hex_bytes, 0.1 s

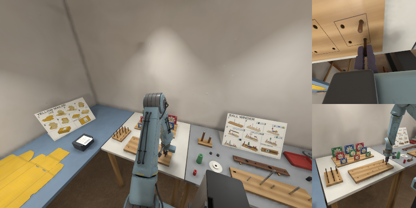R 71 743 525, 0 100 0, 94 0 -34, 6. Base. Camera 817, 0 50 87, 100 0 0

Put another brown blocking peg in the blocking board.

8007FE821800800800FFF800800800
